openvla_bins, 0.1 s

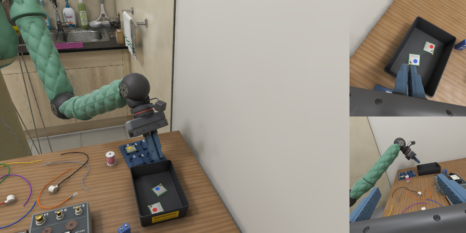R -580 55 530, 93 -10 35, 35 48 -80, 110. L -52 114 707, 31 95 3, -82 28 -50, 5. Camera 571, 3 -84 -53

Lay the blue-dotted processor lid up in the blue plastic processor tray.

128 128 128 128 128 128 255 129 132 124 128 127 127 99
